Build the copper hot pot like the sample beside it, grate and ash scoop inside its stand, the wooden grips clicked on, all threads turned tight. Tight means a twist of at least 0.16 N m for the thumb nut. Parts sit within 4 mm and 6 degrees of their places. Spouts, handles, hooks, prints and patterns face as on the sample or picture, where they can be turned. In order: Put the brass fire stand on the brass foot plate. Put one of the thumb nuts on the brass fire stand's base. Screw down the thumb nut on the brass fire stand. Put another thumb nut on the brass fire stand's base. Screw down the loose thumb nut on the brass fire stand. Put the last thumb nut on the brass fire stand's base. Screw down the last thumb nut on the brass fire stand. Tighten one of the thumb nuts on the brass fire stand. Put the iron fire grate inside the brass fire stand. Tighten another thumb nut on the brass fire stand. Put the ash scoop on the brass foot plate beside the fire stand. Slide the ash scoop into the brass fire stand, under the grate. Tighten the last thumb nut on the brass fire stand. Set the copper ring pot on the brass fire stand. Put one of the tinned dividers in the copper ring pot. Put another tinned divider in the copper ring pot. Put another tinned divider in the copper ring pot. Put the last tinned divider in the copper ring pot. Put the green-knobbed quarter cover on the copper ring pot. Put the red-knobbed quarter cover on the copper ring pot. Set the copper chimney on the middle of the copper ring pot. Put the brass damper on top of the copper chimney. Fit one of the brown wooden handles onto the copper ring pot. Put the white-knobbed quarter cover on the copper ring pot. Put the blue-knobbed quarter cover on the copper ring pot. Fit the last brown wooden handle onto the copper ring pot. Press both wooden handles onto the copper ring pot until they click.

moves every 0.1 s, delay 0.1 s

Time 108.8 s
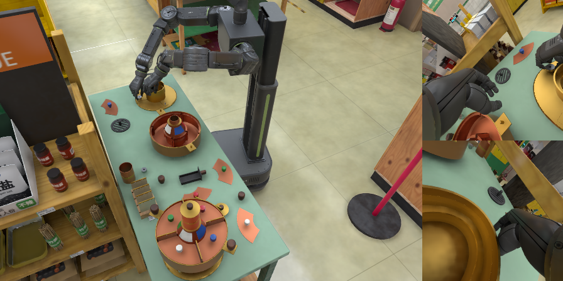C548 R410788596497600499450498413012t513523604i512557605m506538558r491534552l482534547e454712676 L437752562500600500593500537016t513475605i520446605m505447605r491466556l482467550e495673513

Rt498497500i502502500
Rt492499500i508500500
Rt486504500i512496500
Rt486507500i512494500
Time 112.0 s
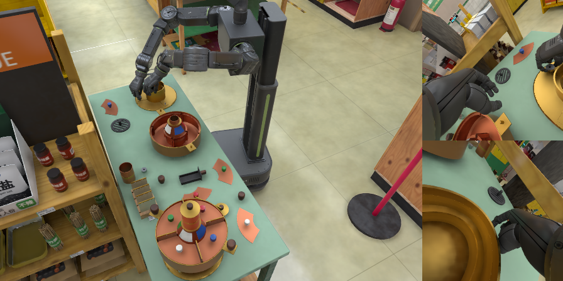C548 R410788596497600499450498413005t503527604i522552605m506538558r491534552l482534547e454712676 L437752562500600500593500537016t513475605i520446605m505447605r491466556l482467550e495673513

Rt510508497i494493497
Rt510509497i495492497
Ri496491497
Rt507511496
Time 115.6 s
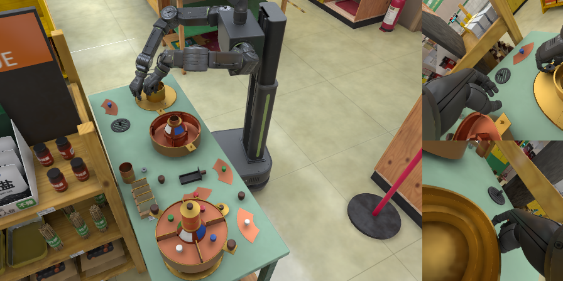C548 R410788596497600499450498413003t500529604i524551605m506538558r491534552l482534547e454712676 L437752562500600500593500537016t513475605i520446605m505447605r491466556l482467550e495673513

Rt510507498i495493497
Rt510507498i494493497
Rt511507498i494493497
Rt511509497i494492497
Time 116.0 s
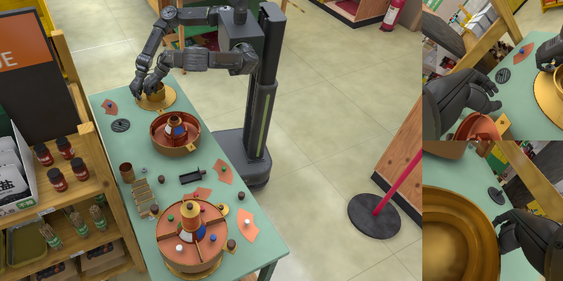C548 R410788596497600499450498413007t504526604i520554605m506538558r491534552l482534547e454712676 L437752562500600500593500537016t513475605i520446605m505447605r491466556l482467550e495673513

Rt511510497i495491497
Ri496490497
Rt507512496
Rt503500499i499500499
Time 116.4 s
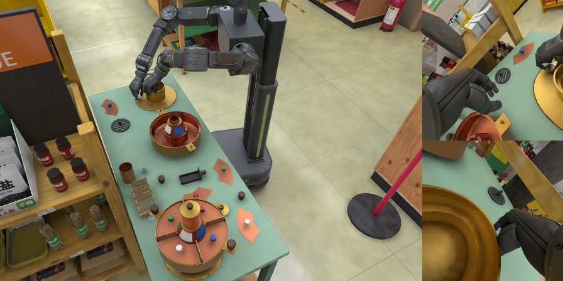C548 R410788596497600499450498413010t513524604i513556605m506538558r491534552l482534547e454712676 L437752562500600500593500537016t513475605i520446605m505447605r491466556l482467550e495673513

Rt501496500i500503500
Rt500496500i500503500
Rt495498500i504502500
Rt489501500i510499500
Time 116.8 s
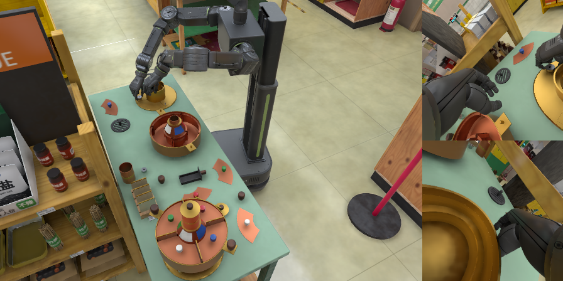C548 R410788596497600499450498413015t513520604i513560605m506538558r491534552l482534547e454712676 L437752562500600500593500537016t513475605i520446605m505447605r491466556l482467550e495673513

Rt485505500i513495500
Rt488507500i511494500
Rt496508499i504493499
Rt504510499i497491498
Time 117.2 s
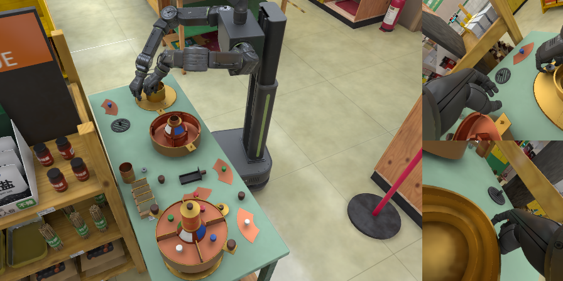C548 R410788596497600499450498413006t498527604i527553605m506538558r491534552l482534547e454712676 L437752562500600500593500537016t513475605i520446605m505447605r491466556l482467550e495673513

Rt508511498i494489497
Rt509507499i495493498
Rt509506499
Rt509506499i495494498
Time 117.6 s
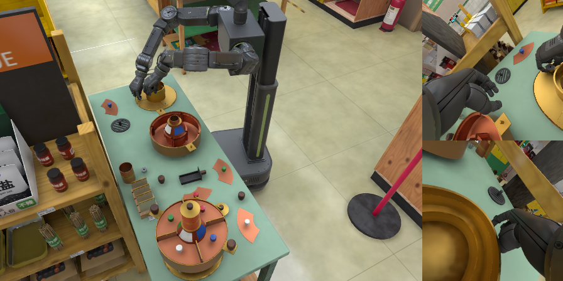C548 R410788596497600499450498413002t501529604i524551604m506538558r491534552l482534547e454712676 L437752562500600500593500537016t513475605i520446605m505447605r491466556l482467550e495673513

Rt509506499
Rt510507498i494494497
Rt510508497i494493497
Rt511509497i495492497
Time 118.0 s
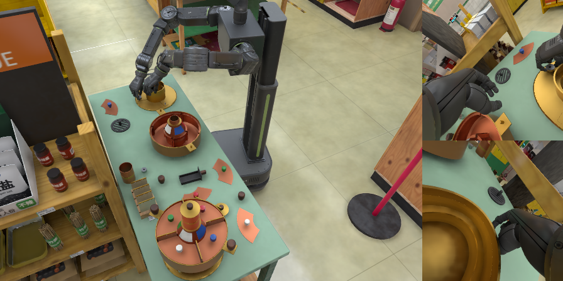C548 R410788596497600499450498413007t505526604i520554605m506538558r491534552l482534547e454712676 L437752562500600500593500537016t513475605i520446605m505447605r491466556l482467550e495673513

Rt510510497i496491497
hold
Rt504500500i497501500
Rt503497500i498503500
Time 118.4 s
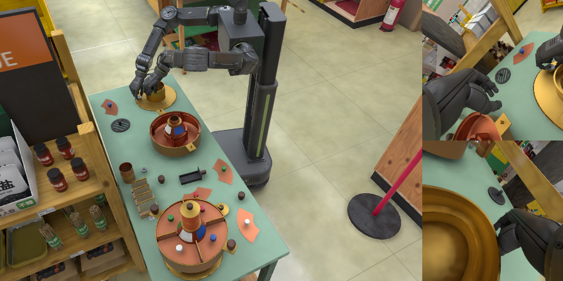C548 R410788596497600499450498413010t511524604i514556605m506538558r491534552l482534547e454712676 L437752562500600500593500537016t513475605i520446605m505447605r491466556l482467550e495673513

Rt504496500i499504500
Rt500497500i502503500
Rt492499500i507501500
Rt486503500i512497500
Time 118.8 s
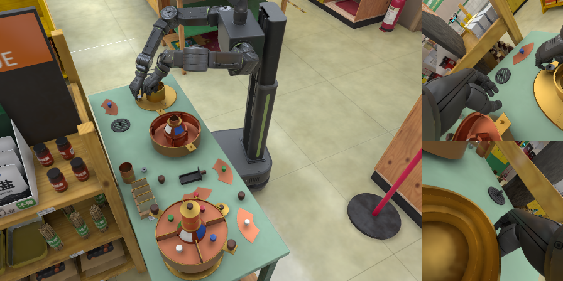C548 R410788596497600499450498413016t513520604i514560605m506538558r491534552l482534547e454712676 L437752562500600500593500537016t513475605i520446605m505447605r491466556l482467550e495673513

Rt486507500i513494500
Rt492508499i507493499
Rt501509499i500491499
Rt507510499i495490498
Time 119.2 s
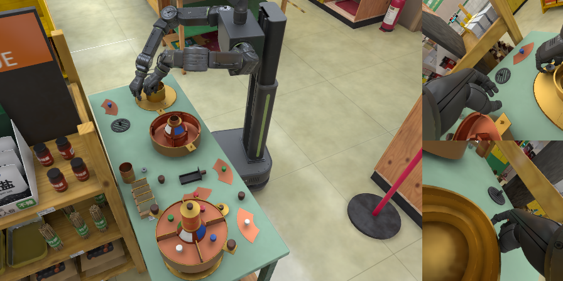C548 R410788596497600499450498413006t498527604i527553605m506538558r491534552l482534547e454712676 L437752562500600500593500537016t513475605i520446605m505447605r491466556l482467550e495673513

Rt509510499i494490498
Rt509506499i495494498
Rt509506499
Rt510506498i495494497
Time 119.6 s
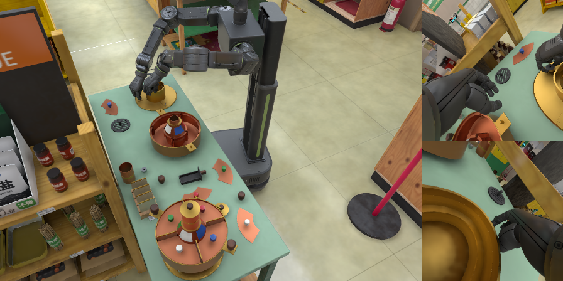C548 R410788596497600499450498413003t501529604i523551605m506538558r491534552l482534547e454712676 L437752562500600500593500537016t513475605i520446605m505447605r491466556l482467550e495673513

Rt511506498i495494497
Rt511507498i494494497
Rt512508498i494493497
R501499501501501501500t512508497i494492497
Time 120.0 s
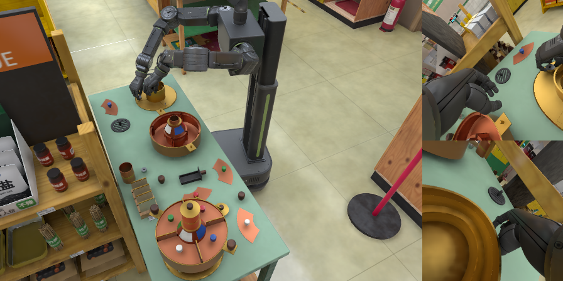C548 R410788596498600499451498413006t503527604i519554605m506538558r491534552l482534547e454712676 L437752562500600500593500537016t513475605i520446605m505447605r491466556l482467550e495673513

Rt512509497
hold
R501499502500501500500t508507498i499494498
Rt508500500i499501500
